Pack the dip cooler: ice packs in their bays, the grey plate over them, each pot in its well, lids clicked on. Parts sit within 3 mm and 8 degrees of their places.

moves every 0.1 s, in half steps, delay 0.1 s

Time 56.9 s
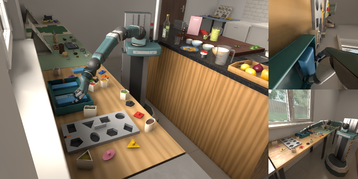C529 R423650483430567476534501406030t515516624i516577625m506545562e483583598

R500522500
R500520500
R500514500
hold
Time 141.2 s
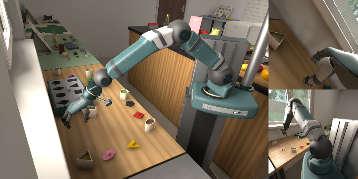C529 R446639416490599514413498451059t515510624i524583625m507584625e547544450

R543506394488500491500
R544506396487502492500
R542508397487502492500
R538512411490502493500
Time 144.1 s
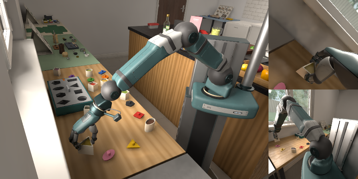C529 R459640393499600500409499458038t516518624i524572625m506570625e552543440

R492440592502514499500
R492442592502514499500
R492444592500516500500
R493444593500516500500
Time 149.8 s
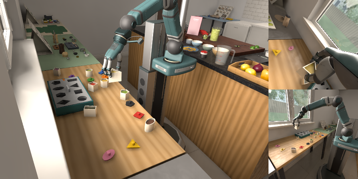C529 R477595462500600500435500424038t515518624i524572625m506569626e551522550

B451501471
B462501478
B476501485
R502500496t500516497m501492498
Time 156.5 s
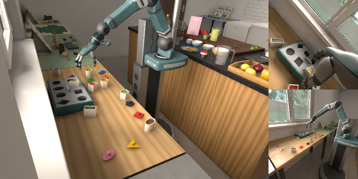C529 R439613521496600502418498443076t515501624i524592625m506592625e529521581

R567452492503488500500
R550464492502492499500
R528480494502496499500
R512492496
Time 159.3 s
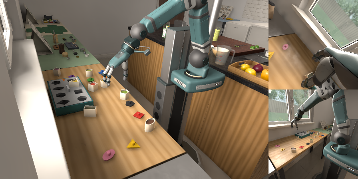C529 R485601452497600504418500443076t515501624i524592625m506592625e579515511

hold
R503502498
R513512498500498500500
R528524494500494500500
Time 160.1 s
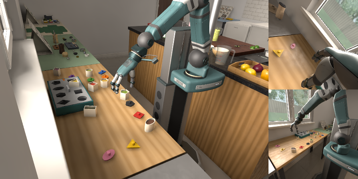C529 R496612449495600505422499437076t515501624i524592625m506592625e581514511

R574566479500484500500
R574566479501484502500
R576568477500484500500
R576568477502484499500
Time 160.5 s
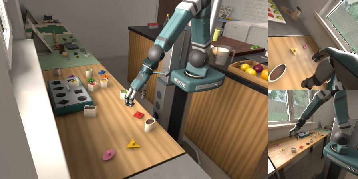C529 R511626445494600505430499428076t515501624i524592625m506592625e582514509

R573566480502482499500
R567564482501484502500
R549552485500488500500
R532538489500492500500
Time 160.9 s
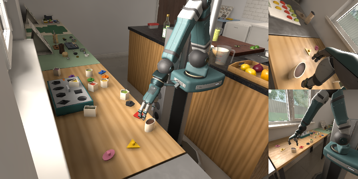C529 R525640442493600505439500420076t515501624i524592625m506592625e580516503

R515520493
R506506498
hold
hold
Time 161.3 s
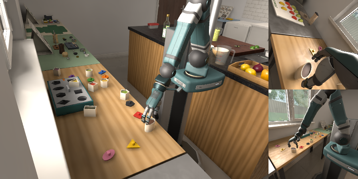C529 R528644440493600505441500419076t515501624i524592625m506592625e579518499

hold
R499506498498504497500
R499512498496508495500
R499522498496508495500
R500530500498506497500t500505500i500494500m500495500
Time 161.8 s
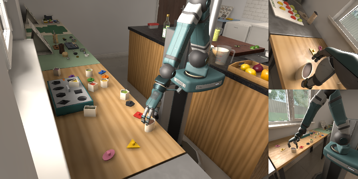C529 R528645440495600504439500421076t515501624i524592625m506592625e578518499

R500532500499504498500
R500528500t500505500i500494500m500495500
R500516500t500505500i500495500m500495500
Rt500505500i500495500m500495500
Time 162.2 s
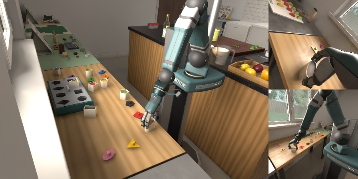C529 R528651440497600503437500423066t515506624i524586625m506588625e574521494

R501500502i500495500m500495500
Rt500499500i500499500m500499500
Rt500504500i500498500m500499500
Rt500509500i500497500m500497499
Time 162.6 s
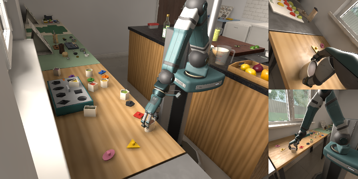C529 R528652440497600503437500423060t515509624i524583625m506584625e574522494

Rt500511500i500496500
Ri500495500m500495499
hold
R499496498
R493480500500502500500i499495500
R483460501500504500500
R462440503500508500500
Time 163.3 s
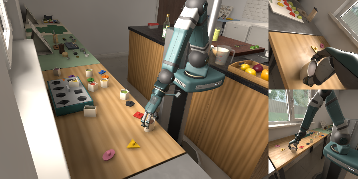C529 R528650440497600503436500423059t515509625i524582625m506584625e574521495

R444426505500512500500
R428420505500512500500
R422422507500514500500
R419424509500514500500
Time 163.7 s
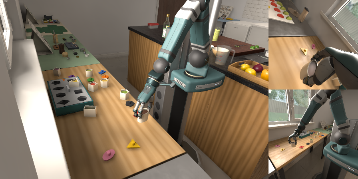C529 R517636441497600503431500428059t515509625i524582626m506584625e578517503

R419424509501512502500
R419426509501512502500t501510500
R419426509500512500500
R419426509500512500500
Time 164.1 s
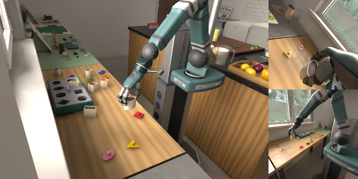C529 R500620442498600503424500435059t515509625i524582626m506584625e578516506

R419426509500510503500
R420426508500510503500
R426430509500508500500
R440446508500506500500
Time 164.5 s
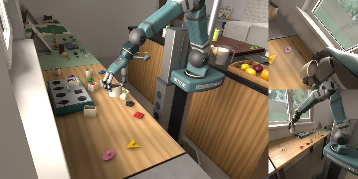C529 R483604444498600503419500441059t515509625i524582626m506584625e574517507

R459462506498504501500
R480480503498502501500
hold
hold
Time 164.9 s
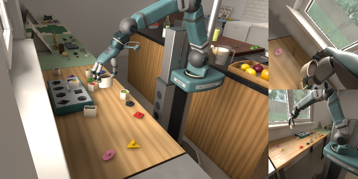C529 R474595445498600503417500444059t515509625i524582626m506584625e570519506

R500500503500500500500
hold
B495500501
B485500502
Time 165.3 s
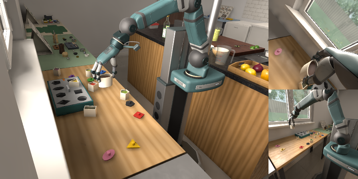C529 R474595445498600504417500444059t515509625i524582626m506584625e570519506

B474500503
R498498504 B464500504
B456500506
B448500507
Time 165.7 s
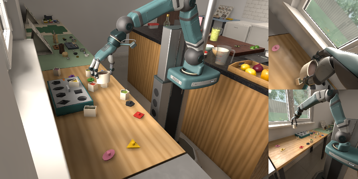C529 R469595455498600504417500444059t515509625i524582626m506584625e566519515

B441499508
B436499509
B433499507
B432500507
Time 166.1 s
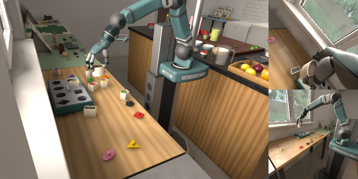C529 R461595476498600503419500442059t515509625i524582626m506584625e556519536

B432500507
B434499509
B438499509
B443500506
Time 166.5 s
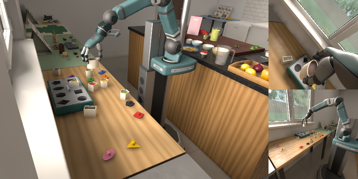C529 R450595498498600503420500439059t515509625i524582626m506584625e544519562

B450500504
B459500505
B468500504
B478500503
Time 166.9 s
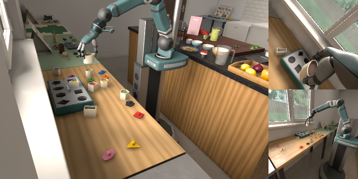C529 R442595515498600503421500438059t515509625i524582626m506584625e534519581

B488500502
hold
hold
hold
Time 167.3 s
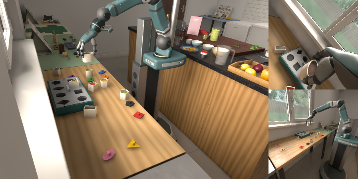C529 R440595518498600503421500438059t515509625i524582626m506584625e531519586

hold
R484510499500502500500
R466522495500504500500
R443538491499506498500
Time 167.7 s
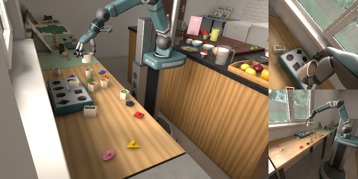C529 R438596518498600503421500439059t515509625i524582626m506584625e530519585

R426548489499508498500
R416554489499510498500
R413556488497510500500
R413556488498508501500
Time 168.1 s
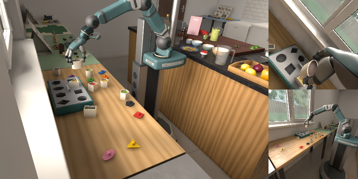C529 R422607515500600503417501444059t515509625i524582626m506584625e518528579

R414556490498508501500
R414558490497508500500
R419558489497508500500
R431556492498506501500
